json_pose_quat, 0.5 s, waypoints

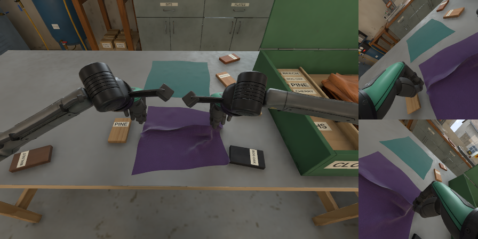R 490 -108 850, -1 -1 -100, 100 1 -1, 0, tips 15 37 125, 21 49 125, 4 47 126, -12 47 122, -28 49 109. L 488 112 869, 0 0 -100, -100 -1 0, 0, tips 13 -41 124, 22 -49 125, 4 -50 125, -12 -51 122, -27 -53 109. Base. Head 0 38. Camera 168 0 1234, 66 0 -75, 0 -100 0
{"right": {"position": [0.490, -0.108, 0.850], "rotation": [0.003, -0.705, -0.710, 0.007], "gripper": 0.000, "thumb": [0.015, 0.037, 0.125], "index": [0.021, 0.049, 0.125], "middle": [0.004, 0.047, 0.126], "ring": [-0.012, 0.047, 0.122], "little": [-0.028, 0.049, 0.109]}, "left": {"position": [0.488, 0.112, 0.869], "rotation": [0.001, 0.709, -0.705, -0.002], "gripper": 0.000, "thumb": [0.013, -0.041, 0.124], "index": [0.022, -0.049, 0.125], "middle": [0.004, -0.050, 0.125], "ring": [-0.012, -0.051, 0.122], "little": [-0.027, -0.053, 0.109]}, "base": [0.000, 0.000, 0.000], "head": [0.000, 0.663]}

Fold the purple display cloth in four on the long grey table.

{"right": {"position": [0.490, -0.107, 0.844], "thumb": [0.015, 0.038, 0.123], "index": [0.021, 0.059, 0.126], "middle": [0.003, 0.057, 0.126], "ring": [-0.013, 0.059, 0.123], "little": [-0.030, 0.062, 0.111]}, "left": {"thumb": [0.014, -0.044, 0.124], "index": [0.022, -0.052, 0.126]}, "head": [-0.002, 0.664]}
